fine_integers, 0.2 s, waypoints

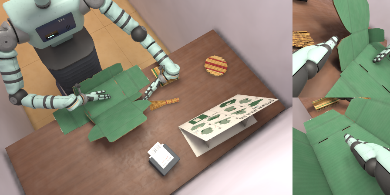R 368 14 807, -67 43 -60, 70 64 -32, 26, tips 46 87 63, 23 121 81, 12 130 84. L 495 253 811, -65 -69 -31, -76 61 23, 24, tips 47 -88 62, 22 -120 82, 4 -129 86. Base. Camera 959 -75 2051, -29 23 -93, 56 83 3
36750,1429,80692,-10485,-19585,-921,2569,4642,8727,6253,2255,12096,8111,1164,13017,8360,49543,25338,81075,9574,-16429,3940,2402,4653,-8765,6199,2206,-12003,8199,369,-12851,8570,0,0,0

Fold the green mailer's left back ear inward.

36618,1262,79991,-10652,-19205,-298,1060,4693,8664,6271,2258,12086,8124,-1685,11919,9156,48364,24720,81369,8975,-16717,3432,2409,4660,-8761,6201,2202,-12016,8184,378,-12865,8554,-6,2,4
